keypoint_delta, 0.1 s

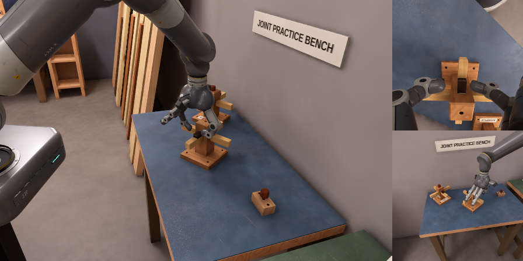R 12 490 844, 1 100 3, -79 -1 61, 43, tips 0 -34 157, 30 123 158, 0 32 160, -30 125 157. Camera 631, 1 50 87, 100 -2 0

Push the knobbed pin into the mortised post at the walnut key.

R521479466504500496496500502t500499500i500501499m500500500r500500500
